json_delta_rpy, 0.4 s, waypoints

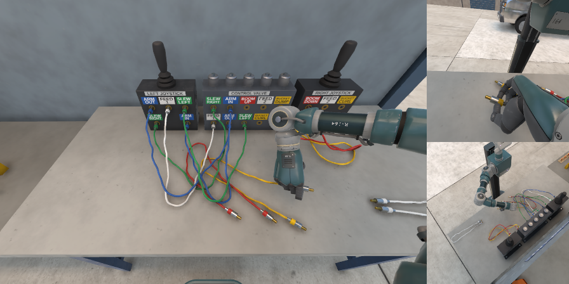R 368 -265 50, -14 -45 -88, -93 37 -4, 2, tips 18 34 106, 18 59 108, 6 43 64, -10 41 57, -21 41 52. Base. Head 0 47. Camera 133 -4 516, 68 0 -73, 0 -100 0

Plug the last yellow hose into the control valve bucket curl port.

{"arm": {"position": {"x": 53.0, "y": 11.2, "z": 22.2}, "rotation": {"roll": -1.6, "pitch": -4.4, "yaw": 28.1}, "grip": 0.00, "thumb": {"thumb_x": 1.4, "thumb_y": 11.6, "thumb_z": -6.5}, "index": {"index_x": 3.1, "index_y": -13.1, "index_z": -7.1}, "middle": {"middle_x": 0.0, "middle_y": 1.0, "middle_z": -0.9}, "ring": {"ring_x": -0.8, "ring_y": 1.7, "ring_z": -1.2}, "little": {"little_x": 0.0, "little_y": 0.9, "little_z": -0.9}}, "base": {"forward": -0.1, "left": 0.1, "turn_left": 0.0}}
